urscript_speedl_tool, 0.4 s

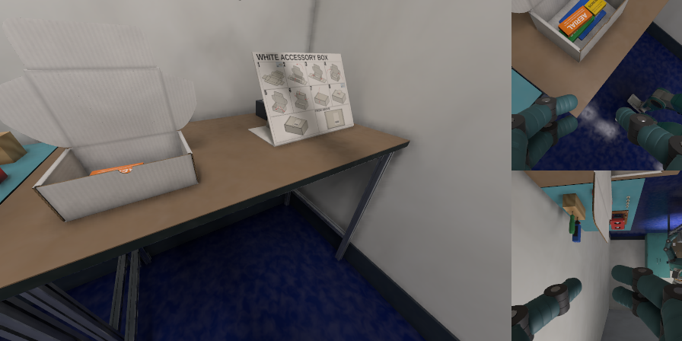R -166 -142 458, -89 35 -28, 32 8 -94, 28, tips 0 -23 145, 12 22 147, -12 22 146. L -386 -12 71, 30 89 34, 89 -13 -44, 36, tips 0 27 146, 12 -26 146, -12 -26 146. Base. Head -28 33. Camera 1045, 0 55 84, 100 0 0

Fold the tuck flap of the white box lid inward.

speedl(in_tool([0.033, -0.003, 0.015, -0.01, 0.00, 0.03]), a=5) # right
rq_move(198) # right
set_thumb([0.000, 0.000, 0.000]) # right
set_index([0.000, 0.000, 0.000]) # right
set_middle([0.000, 0.000, 0.000]) # right
speedl(in_tool([-0.012, -0.005, 0.026, -0.02, -0.02, -0.01]), a=5) # left
rq_move(181) # left
set_thumb([0.000, 0.000, 0.000]) # left
set_index([0.000, 0.000, 0.000]) # left
set_middle([0.000, 0.000, 0.000]) # left
set_base([-0.001, 0.000, 0.000])
set_head([0.00, 0.00])
